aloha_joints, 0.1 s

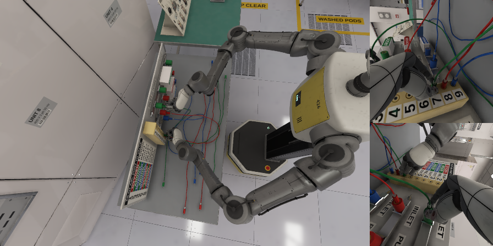R joints 63 36 -71 98 17 -35 -10, 765 29 1038, 86 1 -50, -1 100 0, 3, tips 16 37 134, 18 65 137, 7 49 68, -11 47 60. L joints 52 50 -79 87 14 -8 -6, 764 161 876, 79 1 -62, 0 100 1, 3, tips 16 -37 134, 18 -65 136, 7 -49 67, -11 -47 60. Torso joints 767. Base. Camera 546 369 1877, 12 -29 -95, -98 -16 -7
[0.902, 0.871, -1.372, 1.519, 0.241, -0.138, -0.107, 0.03, 0.016, -0.037, 0.134, 0.018, -0.065, 0.136, 0.007, -0.049, 0.067, -0.011, -0.047, 0.060, 1.093, 0.633, -1.232, 1.706, 0.299, -0.614, -0.173, 0.03, 0.016, 0.037, 0.134, 0.018, 0.065, 0.137, 0.007, 0.049, 0.068, -0.011, 0.047, 0.060, 0.767, 0.000, 0.000, 0.000]

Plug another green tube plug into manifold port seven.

[0.903, 0.871, -1.372, 1.519, 0.242, -0.139, -0.107, 0.08, 0.015, -0.032, 0.134, 0.017, -0.069, 0.135, 0.007, -0.049, 0.068, -0.011, -0.046, 0.061, 1.093, 0.633, -1.232, 1.705, 0.299, -0.614, -0.174, 0.08, 0.015, 0.032, 0.134, 0.017, 0.068, 0.136, 0.007, 0.049, 0.069, -0.011, 0.046, 0.061, 0.767, 0.000, 0.000, 0.000]
